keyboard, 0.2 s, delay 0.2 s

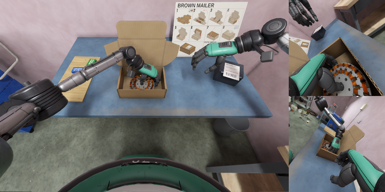R 250 352 377, -20 98 4, -94 -20 28, 42, tips 14 18 124, 21 76 125, 4 75 125, -13 76 121, -27 77 109. L 29 495 406, -1 100 -1, -100 -1 -3, 54, tips 15 -8 124, 21 -77 126, 4 -77 125, -13 -72 122, -28 -81 110. Base. Head 0 52. Camera 1334, 0 83 55, 100 0 0

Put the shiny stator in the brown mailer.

L> z3 thumb 0 6 0 index 0 -5 1 middle 0 -3 1 ring 0 -1 0 little 0 -3 0
